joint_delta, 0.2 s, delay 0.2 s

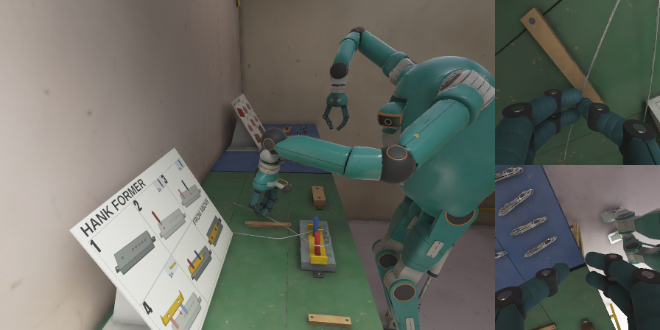R joints 134 80 -123 140 -76 61 92, 300 -222 190, 0 0 -100, -94 34 0, 16, tips 0 -17 145, 12 16 147, -12 16 147. L joints 53 48 -28 74 -119 87 75, 579 326 45, 18 -11 -98, 59 81 2, 0, tips 0 7 144, 12 -4 143, -12 -5 143. Torso joints 477. Base. Camera 488 1163 494, 14 -93 -33, -99 -14 -3

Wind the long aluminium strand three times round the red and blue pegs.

R500500500500500500500501t500500500i500500500m500500500 L458518519566539486456500t500497499i500502499m500502499 B500500500
